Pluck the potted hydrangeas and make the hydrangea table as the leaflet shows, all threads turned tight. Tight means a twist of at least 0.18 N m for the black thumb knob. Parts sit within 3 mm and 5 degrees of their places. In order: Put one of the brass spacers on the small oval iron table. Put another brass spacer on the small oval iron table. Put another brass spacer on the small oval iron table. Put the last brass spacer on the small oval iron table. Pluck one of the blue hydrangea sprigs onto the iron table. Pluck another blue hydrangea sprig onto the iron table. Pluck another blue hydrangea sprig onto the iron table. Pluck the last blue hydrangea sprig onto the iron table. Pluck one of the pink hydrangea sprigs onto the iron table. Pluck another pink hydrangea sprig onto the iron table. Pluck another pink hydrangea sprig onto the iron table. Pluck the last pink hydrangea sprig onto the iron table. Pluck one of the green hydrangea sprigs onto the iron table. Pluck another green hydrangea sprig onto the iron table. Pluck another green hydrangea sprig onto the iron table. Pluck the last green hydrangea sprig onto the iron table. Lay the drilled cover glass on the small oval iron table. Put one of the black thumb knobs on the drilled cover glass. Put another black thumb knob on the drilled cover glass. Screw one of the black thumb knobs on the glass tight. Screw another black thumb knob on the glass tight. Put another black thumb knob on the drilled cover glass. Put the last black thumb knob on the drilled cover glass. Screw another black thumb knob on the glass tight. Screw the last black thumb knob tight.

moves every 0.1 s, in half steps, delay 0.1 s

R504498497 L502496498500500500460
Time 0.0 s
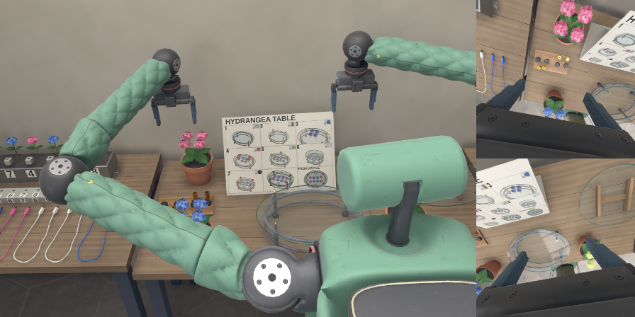C537 R581699573500600500600500499110e693660515 L436703574500600500600500500110e387667458

R516498487 L506512499500500500460
R537500471 L510534500500500500460
R563502456 L515560503
R581504442 L521580506500500500460e507520525
R590506437 L523592506500500500460e507520525
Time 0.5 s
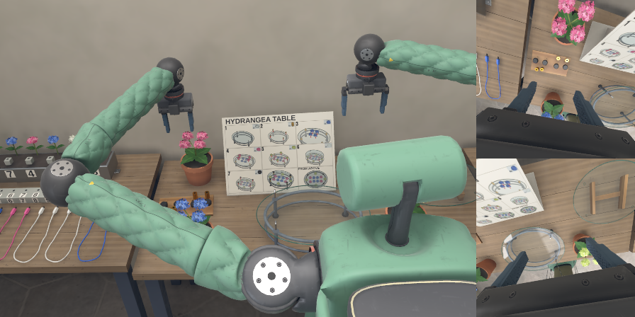C537 R590700566500600500600500499110e701661510 L438713575500600500600500499060e387670459

R592506434 L521594506e507522525
R590504435 L520596507e510524531
R588504435 L520596507e510526531
R577504443 L521594506e512524534
R559502456 L522592508e515520536
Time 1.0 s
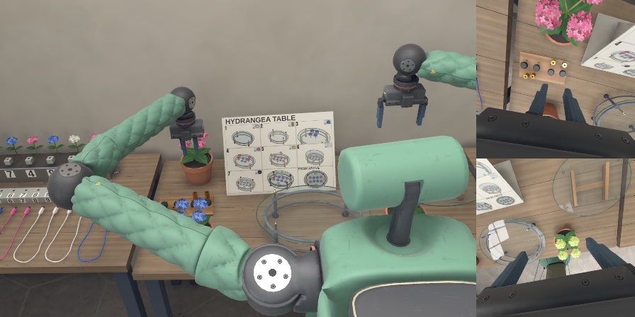C537 R614702549500600500600500500110e724666493 L443740577500600499600500500030e387676463

R540502472 L522596508
L522592508
R504498497 L520594509
L520590507e520524541
L517578505e522518541
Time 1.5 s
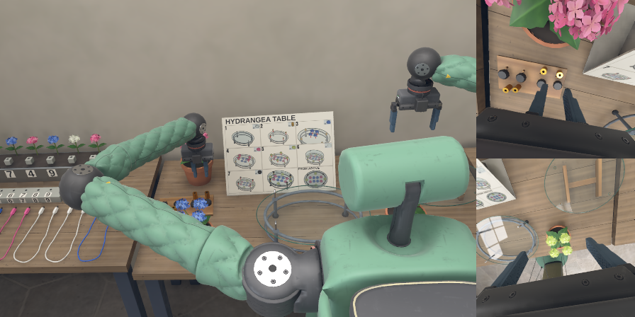C537 R621703544500600500600500499110e731668485 L449767580500600499600500500030e390683470

L515558503
L510532500
L506508499
hold
hold
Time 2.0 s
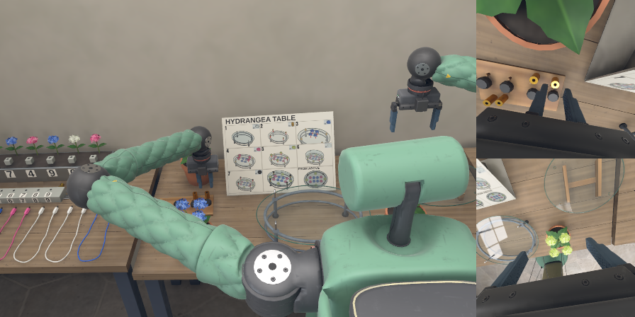C537 R621702544500600500600500499110e731668485 L451779581500600500600500500030e392687475

hold
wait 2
R505496495 L504492497
L503492495
hold
hold
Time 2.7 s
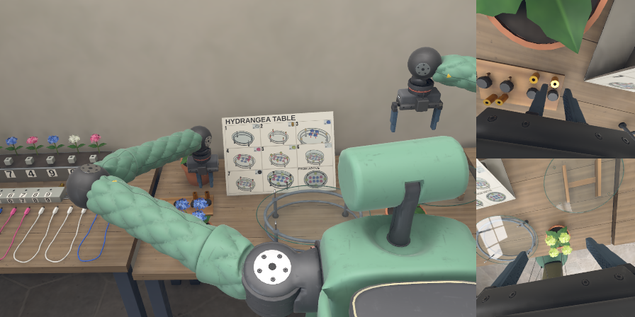C537 R621702544500600500600500499110e731668485 L452778581500600500600500499030e392686475

hold
L500512500
L500528498
L500536498
L502534500502500502500
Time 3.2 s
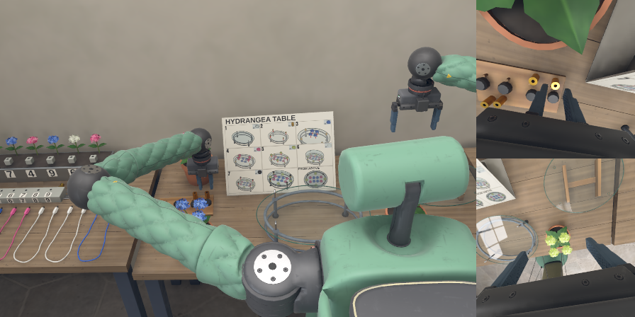C537 R621702544500600500600500499110e731668485 L451782581500600500600500500030e392688475

L502528498e512510520
L501518496500500500500e512502518
L502506498e512502518
Le509506515
hold
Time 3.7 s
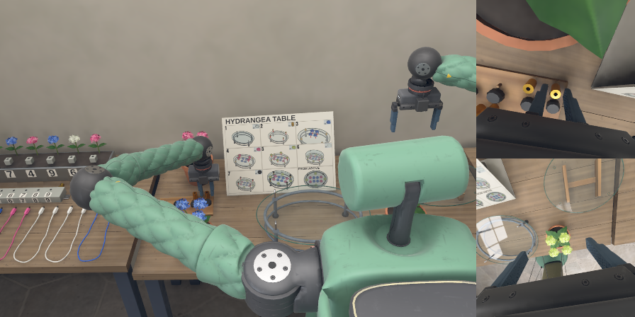C537 R621702544500600500600500499110e731668485 L451789581500600500600500500030e393689477

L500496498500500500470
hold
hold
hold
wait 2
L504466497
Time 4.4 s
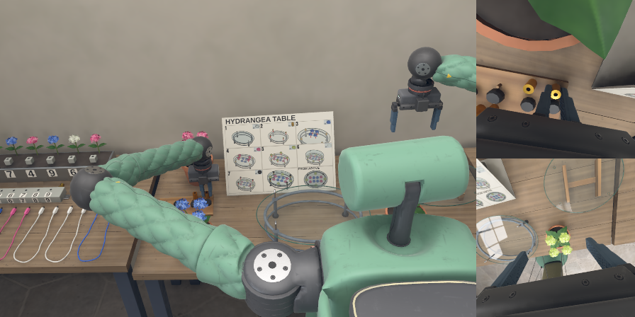C537 R621702544500600500600500499110e731668485 L451789581500600500600500500017e393690477

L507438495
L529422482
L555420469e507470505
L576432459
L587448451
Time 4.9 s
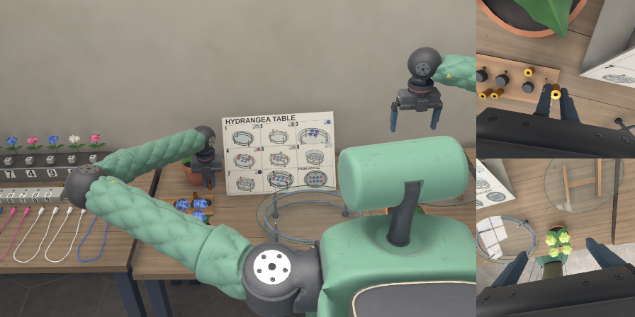C537 R621702544500600500600500499110e731668485 L457775578500600500600500499017e392685474

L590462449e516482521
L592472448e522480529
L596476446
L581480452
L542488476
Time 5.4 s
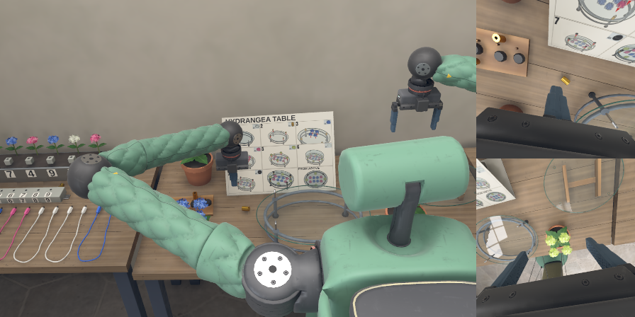C537 R621702544500600500600500499110e731668485 L482765564500600500600500500000e394679477

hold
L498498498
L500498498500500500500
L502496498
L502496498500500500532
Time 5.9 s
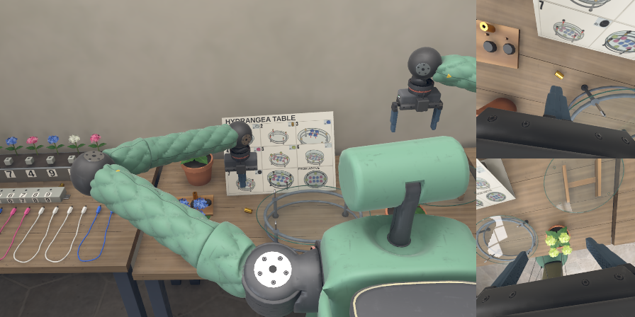C537 R621702544500600500600500499110e731668485 L487764561500600500600500500000e396679479

L502502498498494498500
L501510496491484496500
L501514496486476492500
L503518495486470488500
L503520495484470489500
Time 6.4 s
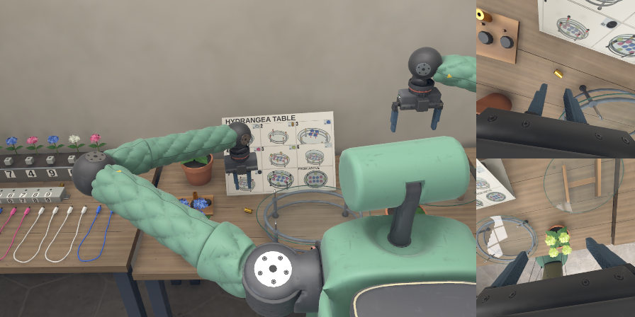C537 R621702544500600500600500499110e731668485 L488766561503600494599497510032e396680479

L503518495484470489500
L505518495484470491500e506512513
L505518495484470491500e509510515
L506516497484470489500
L504518497484472489500
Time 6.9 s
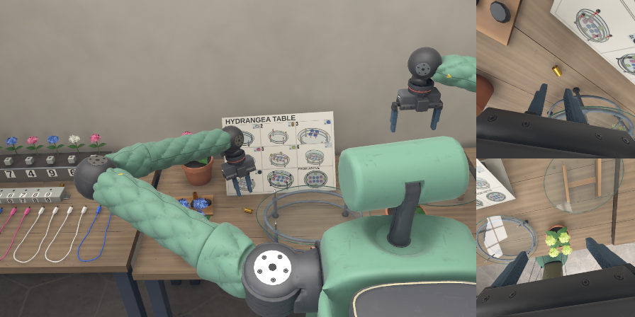C537 R621702544500600500600500499110e731668485 L488772560517597482592492539032e396684480

L504518497486472490500
L504518497486470490500
L504516497484470491500
L504516497484470489500
L506516497486472488500
